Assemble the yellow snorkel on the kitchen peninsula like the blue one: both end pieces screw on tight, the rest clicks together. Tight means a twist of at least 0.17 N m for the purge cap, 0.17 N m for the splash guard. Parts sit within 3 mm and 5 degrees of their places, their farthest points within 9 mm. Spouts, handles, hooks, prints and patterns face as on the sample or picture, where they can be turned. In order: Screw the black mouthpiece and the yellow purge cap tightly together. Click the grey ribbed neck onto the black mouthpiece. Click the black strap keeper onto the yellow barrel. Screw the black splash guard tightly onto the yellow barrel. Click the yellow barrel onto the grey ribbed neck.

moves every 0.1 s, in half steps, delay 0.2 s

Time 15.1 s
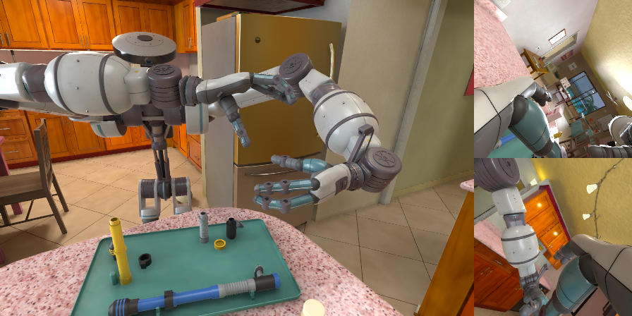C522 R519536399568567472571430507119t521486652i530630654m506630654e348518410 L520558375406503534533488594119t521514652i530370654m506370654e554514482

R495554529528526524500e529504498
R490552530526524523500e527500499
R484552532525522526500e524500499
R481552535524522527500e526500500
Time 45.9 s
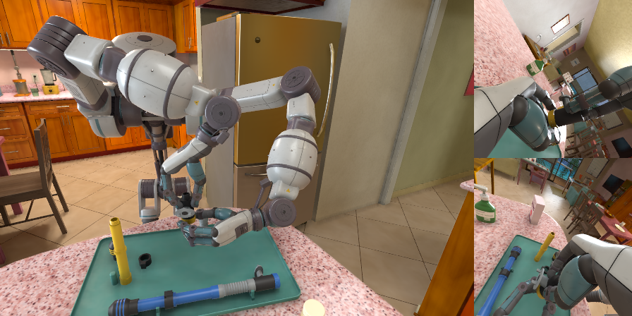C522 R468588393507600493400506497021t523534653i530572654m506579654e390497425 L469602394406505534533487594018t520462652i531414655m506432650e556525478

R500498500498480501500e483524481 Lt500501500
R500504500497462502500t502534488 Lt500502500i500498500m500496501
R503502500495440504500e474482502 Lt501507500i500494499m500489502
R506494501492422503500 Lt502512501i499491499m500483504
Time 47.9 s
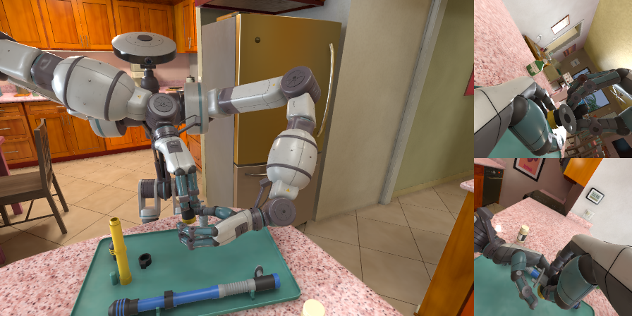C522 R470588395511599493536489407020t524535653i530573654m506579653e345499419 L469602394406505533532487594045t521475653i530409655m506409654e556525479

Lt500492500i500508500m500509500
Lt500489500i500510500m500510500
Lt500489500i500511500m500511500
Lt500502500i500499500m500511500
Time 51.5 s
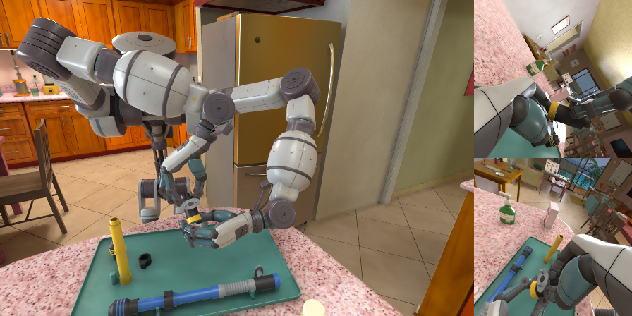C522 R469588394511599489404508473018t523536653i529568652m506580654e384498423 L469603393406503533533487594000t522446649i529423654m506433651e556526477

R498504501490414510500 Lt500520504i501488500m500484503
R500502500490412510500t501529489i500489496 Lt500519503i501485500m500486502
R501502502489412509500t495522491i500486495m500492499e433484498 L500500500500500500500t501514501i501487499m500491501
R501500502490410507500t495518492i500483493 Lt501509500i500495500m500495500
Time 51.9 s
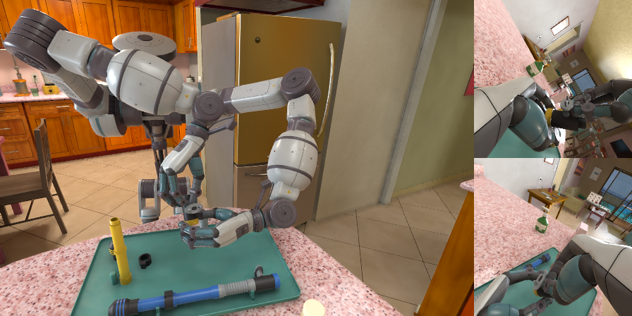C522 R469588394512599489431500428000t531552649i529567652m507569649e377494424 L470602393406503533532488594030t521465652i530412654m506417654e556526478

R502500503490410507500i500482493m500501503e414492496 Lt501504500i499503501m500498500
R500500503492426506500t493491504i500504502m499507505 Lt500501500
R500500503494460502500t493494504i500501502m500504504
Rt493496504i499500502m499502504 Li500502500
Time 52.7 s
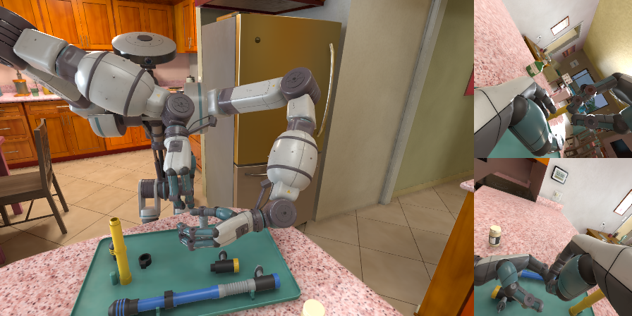C522 R470589395513599489496490401001t521547653i530567655m506569655e358492422 L470602393406503533532488594045t521475653i530409655m506410654e556526478

Rt500481501i500515501m500521502 L539498488t500508500i500492500m500492500
Rt500469501i500535501m500534501 L572496485504492499500t500508500i500492500m500491500
Rt500464500i500536500 L599496487509482498500
R508514501499500498500t500475499i500527499m500517499 L614492500514472499500
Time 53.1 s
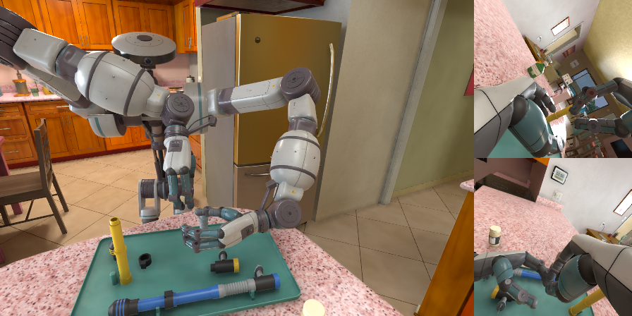C522 R470588395513599489496490401016t521540654i530573655m506579656e358492422 L475602391406503533532488594056t521480653i530404655m506404654e556526478

R515532503498500494500m500510499 L617490514517468499500
R521558504497500487500 L614488523517466499500
R527578502499498478500e514556469 L611488523516466501500
R530592500498498474500e512570463 L596490520513472500500
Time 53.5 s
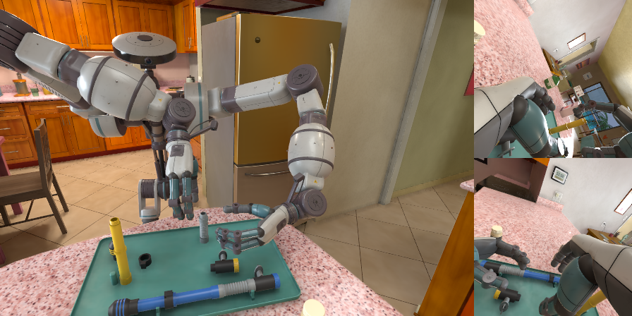C522 R472593395516598489495489401075t521510653i530606655m506604655e359494421 L497600391401501513513477597063t521484653i530400655m506399654e563523491

R533596500497498470500e512584460 L574492514510482500500
R534596499497498470500e511596459 L543494507506490501500
R533596497496498472500e511600461 L518498501
R531580494496500478500e507598467
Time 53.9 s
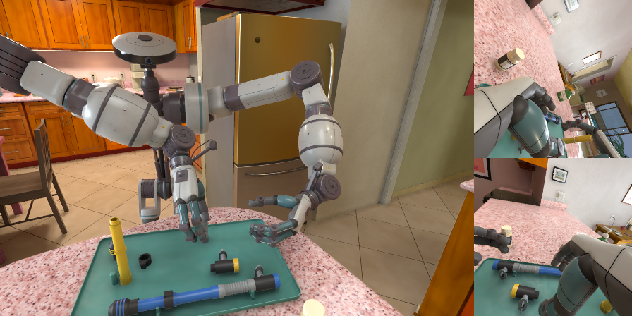C522 R479611395534593488495489401078t521509653i530607655m506607655e362507414 L516598394400501496496469595064t521484653i530400655m506399654e569521507

R525558493497500487500e500594474 L499498498
R515536496498500494500e495570481
Re495536491
R501502502
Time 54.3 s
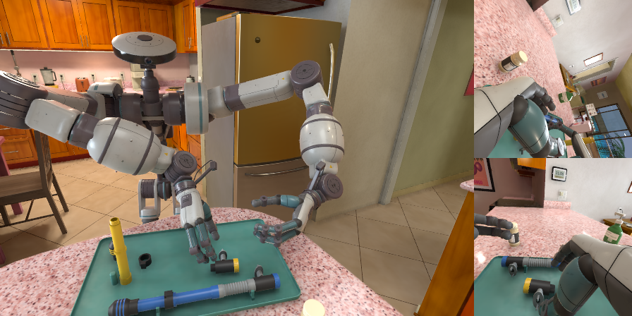C522 R486625394545588486494488401078t521509653i530607655m506607655e364527407 L517598394400500495495469595064t521484653i530400655m506399654e569520508

hold
hold
hold
hold
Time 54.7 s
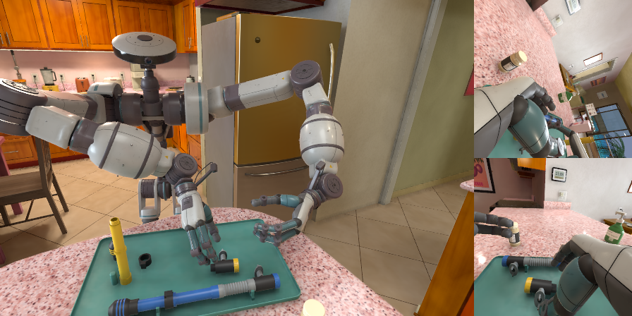C522 R486626395545588486494487401078t521509653i530607655m506607655e363531406 L517598394400500495495469595064t521484653i530400655m506399654e569520508

hold
L500500500
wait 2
R507512502e498530494
R514524502e497560490
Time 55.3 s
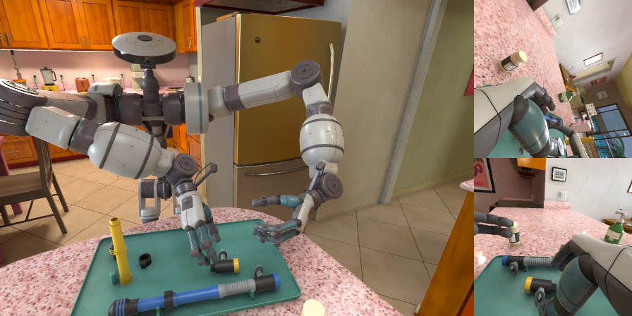C522 R486626394545588486494487401078t521509653i530607655m506607655e363531406 L517598394400500495495469595064t521484653i530400655m506399654e569521508

R517534502503500500500e497578487
R516532498e497578490
R516532498e497580492
R516530495e498574497
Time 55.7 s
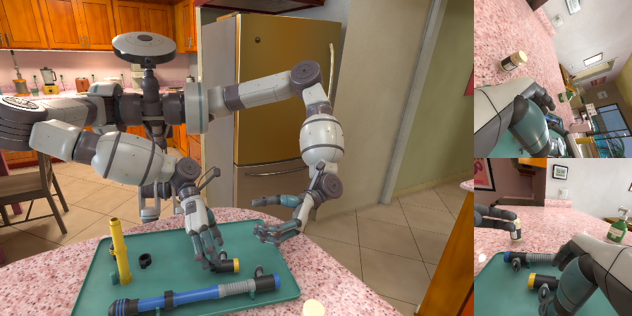C522 R488630395545588486494488401078t521509653i530607655m506607655e363541405 L517598394400500495495469595064t521484653i530400655m506399654e569520508

R514528492e503554498
R513528490
R510518493500500500500
hold
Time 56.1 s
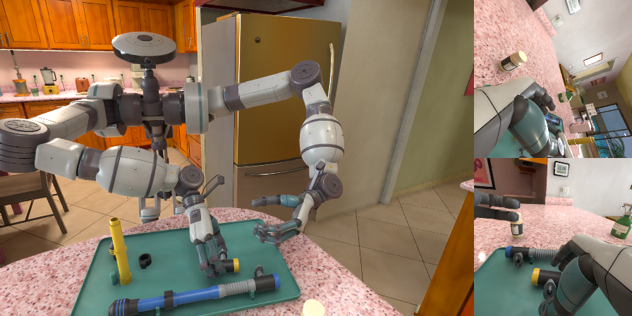C522 R491636394545588487494488401078t521509653i530607655m506607655e363555404 L517598394400500495495469595064t521484653i530400655m506399654e569520508

hold
hold
Rt499503500i500499500m500498500
Rt499506500i500496500m500495500
hold
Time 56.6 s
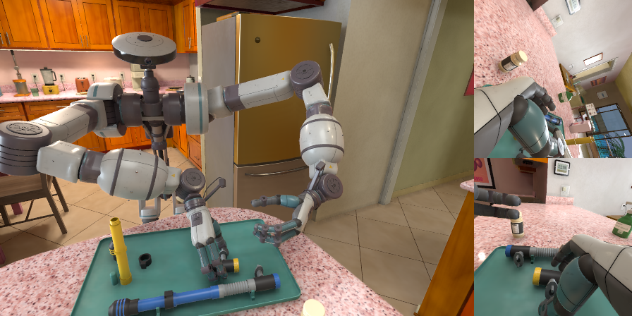C522 R493638393545588487494489401077t522509653i530607655m506607655e363557403 L517598394400500495495469595064t521484653i530400655m506399654e569521508

Ri500496500m500495500
Rt499504500i500496500m500495500
Rt499504500i500496500m500495500
Rt499504500i500495500m500495500
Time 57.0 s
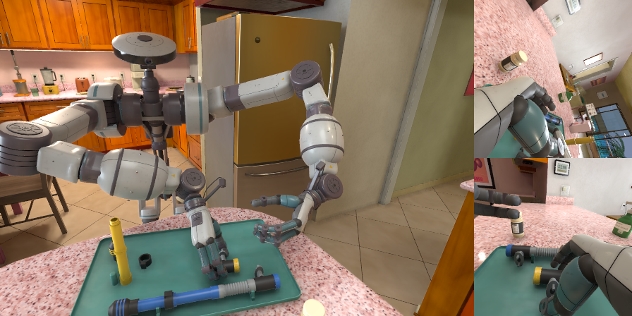C522 R493638393545588487494489401068t522513653i530602655m506602655e363557403 L517598394400500495495469595064t521484653i530400655m506399654e569521508

Rt499504500i500495500m500500499
Rt499504500i500495500m500502500
Rt499504500i500494500
Rt499504500i500494500
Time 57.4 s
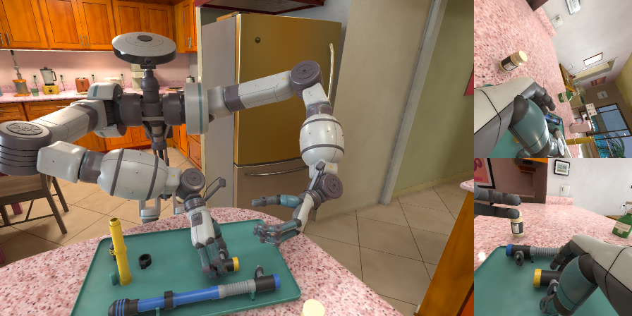C522 R493638393545588487494489401061t522516653i530597655m506598654e363557403 L517598394400500495495469595064t521484653i530400655m506399654e569521508

Rt499505500i500494500
Rt499501500i500498500m500499500
Rt500514498i500491498m500495499
Rt501527495i500483496m500491498
Rt502536491i500477494m500488497
hold
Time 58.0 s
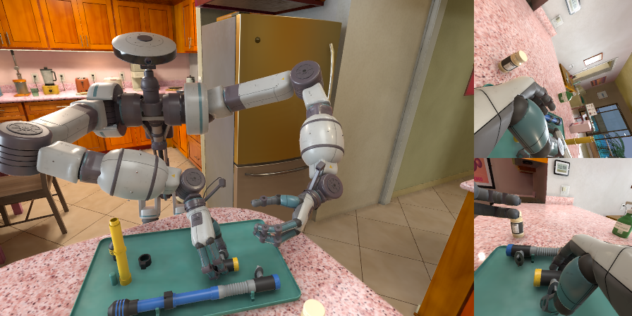C522 R493638393545588487494489401056t522519654i530591655m506599655e364557403 L517598394400500495495469595064t521484653i530400655m506399654e569521508

Rt502536491i499475494m500487498
hold
hold
hold
R500480500
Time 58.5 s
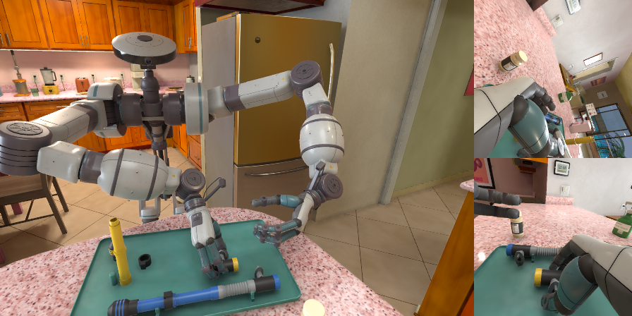C522 R493638393545588487494488401052t522521653i530591655m505597654e364557403 L517598394400500495495469595064t521484653i530400655m506399654e569521508

R500456500e496472501
R500426503498504501500e500450503
R499408508500508503500t503536490i500475493m501485496e506440505
R498398514501512504500e509436505
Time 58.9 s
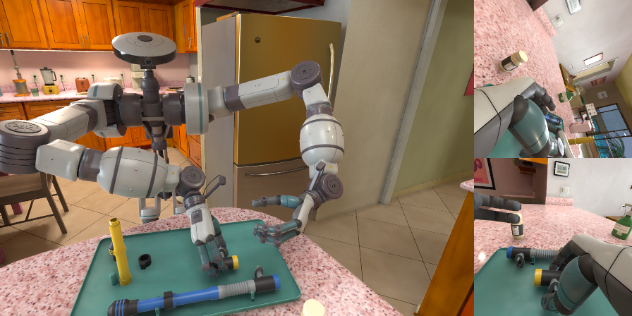C522 R493634393545588487494488401047t522524653i529588655m505595654e363555403 L517598394400500495495469595064t521484653i530400655m506399654e569521508

R498398514501512504500e510436507
R498402514501512504500e512438509
R497406512500512503500e513442510
R497424512500510503500e510454510
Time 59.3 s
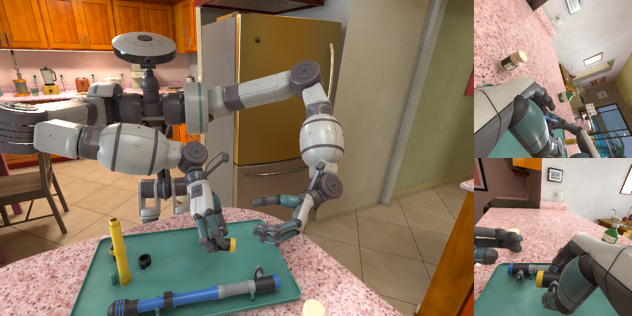C522 R492615395542589484487488402046t522524653i530586655m505594654e364542404 L517598394400500495495469595064t521484653i530400655m506399654e569521508

R497446510500506503500e506466508
R498470504
hold
hold
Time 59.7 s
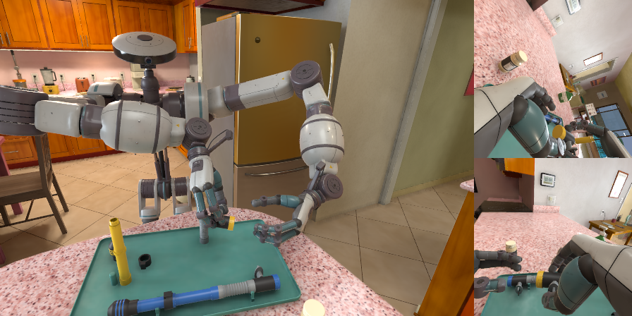C522 R491599397539590481481487403046t521524653i530586655m505594654e366532406 L517598394400500495495469595064t521484653i530400655m506399654e569520508

hold
hold
hold
Rt504536490
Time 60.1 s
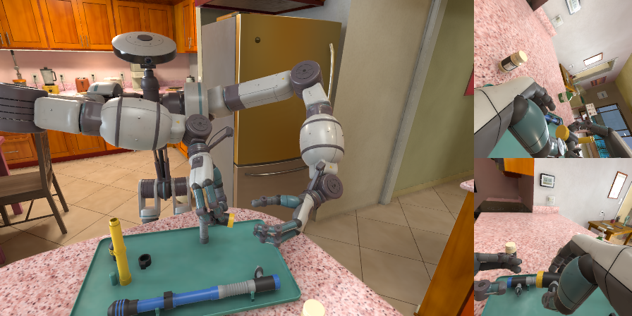C522 R491598397539590481481488403046t521524653i530586655m505594654e366532407 L517598394400500495495469595064t521484653i530400655m506399654e569520508

L500500503
hold
hold
hold
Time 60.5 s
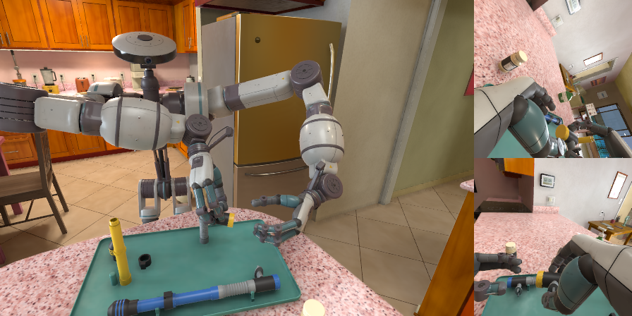C522 R491598397539590481481488403046t522524653i530586655m505594654e366532407 L517598394400500495495469595064t521484653i530400655m506399654e569520508

L486504495502504503500
L473510491503508508500
L463516485507512512500
L463518485508514514500
L462514487508512514500
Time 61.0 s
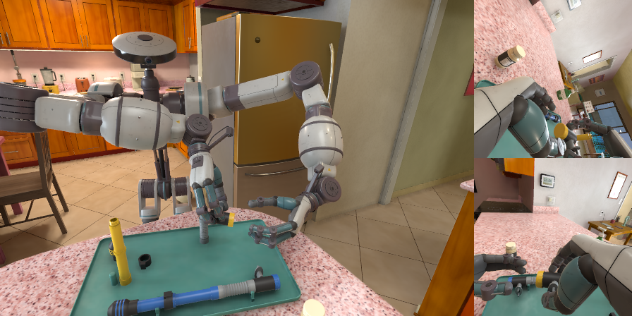C522 R491598397539590481481487403046t522524653i530586655m505594654e366532407 L514599394400498498498468595064t521484653i530400655m506399654e568521505

L465510491507510512500
L468502497505506509500
L468498502
L470498503501502502500
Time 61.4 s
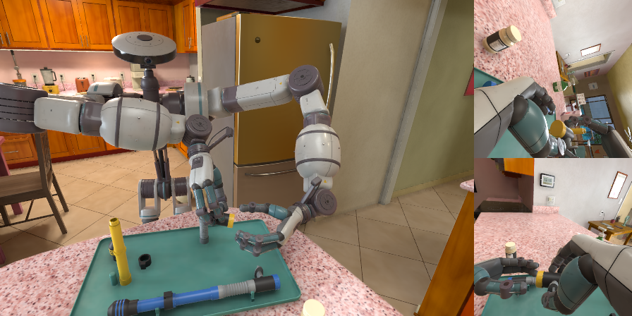C522 R491598397539590481481488403046t522524653i530586655m505594654e366532406 L506601391401488507511463592064t521484653i530400655m506399654e565524495

L471498502
L481500502500500500500
hold
L502500499
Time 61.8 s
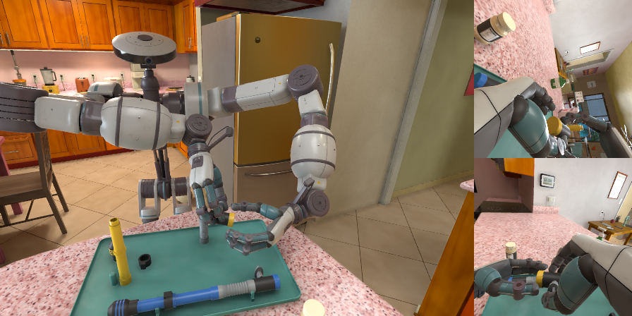C522 R491598397539590481481487403046t522524653i530586655m505594654e366532407 L500601392401486508513462592064t521484653i530400655m506399654e564524493

hold
hold
R500500500
hold
hold
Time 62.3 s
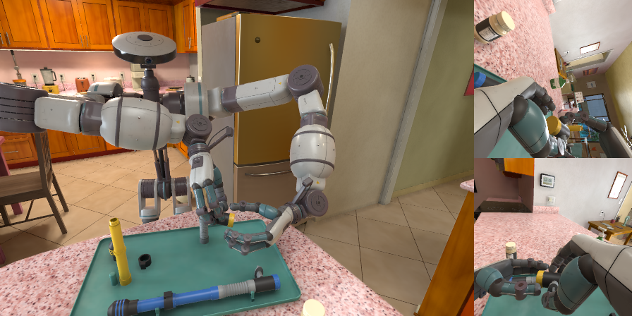C522 R491598397539590481481488403046t522524653i530586655m505594654e366532407 L499601392401486508512462592064t521484653i530400655m506399654e564524493

hold
Lt500495500i500504500m500503500
Rt505536490 Lt500493500i500505500m500505500
L503500500i500505500
Lt500496500i500505500m500505500
Lt500497500i500505500m500505500
Lt500497500i500505500
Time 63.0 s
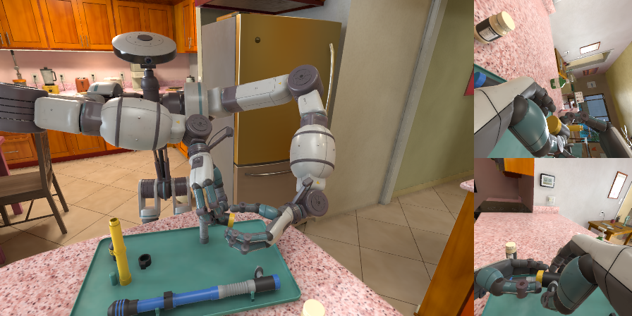C522 R491598397539590481481488403045t524524653i530586655m505593654e366532407 L500601392401486508512462592053t521478653i530405655m506404654e564524493

Lt500497500i500505500m500504500
Lt500497500i500505500m500504500
Lt500497500i500505500m500504500
Lt500497500i500506500m500504500
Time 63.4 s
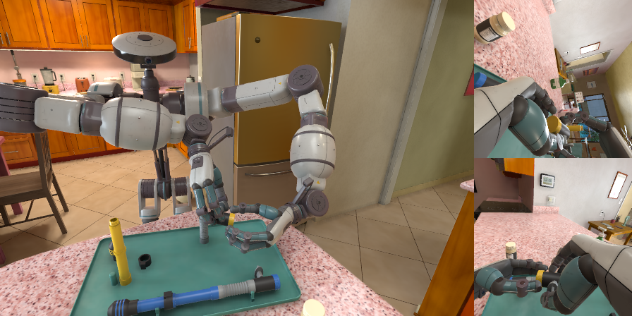C522 R491598397539590481481488403045t524524653i530586655m505593654e366532407 L500601392401486508512462592044t522475653i530411655m506409654e564524494

Rt502537490 Lt500497500i500506500m500504500
Lt500497500i500506500m500504500
Lt500496500i500506500m500504500
Lt499500500i500500499m500504500
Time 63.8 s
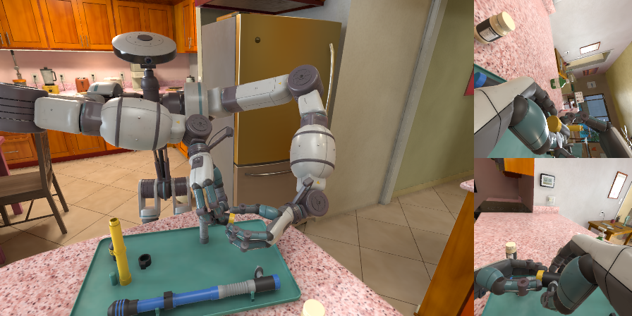C522 R491598397539590481481488403045t524524653i530586655m505593654e366532407 L500601392401486508512462592035t522471653i530418655m506414654e564524494

Lt500501500i500500499m500504500
Lm500504500
Lt500498500m500499500
Lt501486497i500509498m500503498
Lt502473493i500516495m500507497
